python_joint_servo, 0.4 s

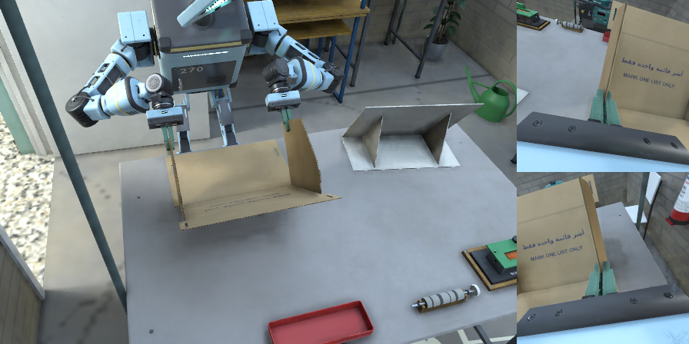R joints 97 43 -55 125 -152 91 62, 599 -195 205, 86 0 -52, 0 -100 0, 2. L joints 95 44 -52 127 -152 91 61, 594 205 203, 85 0 -52, 0 -100 1, 2. Torso joints 313. Base. Camera 1626 -222 1108, -67 21 -71, 27 96 3
right.servo_j([1.701, 0.747, -0.957, 2.188, -2.656, 1.586, 1.079])
right.gripper.move(0.002)
left.servo_j([1.665, 0.768, -0.916, 2.209, -2.652, 1.587, 1.066])
left.gripper.move(0.002)
torso.move(0.313)
base.move(0.000, 0.000, 0.000)

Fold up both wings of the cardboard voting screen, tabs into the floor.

right.servo_j([1.570, 0.817, -1.012, 2.387, -2.661, 1.679, 1.207])
right.gripper.move(0.000)
left.servo_j([1.529, 0.840, -0.973, 2.403, -2.653, 1.678, 1.188])
left.gripper.move(0.000)
torso.move(0.312)
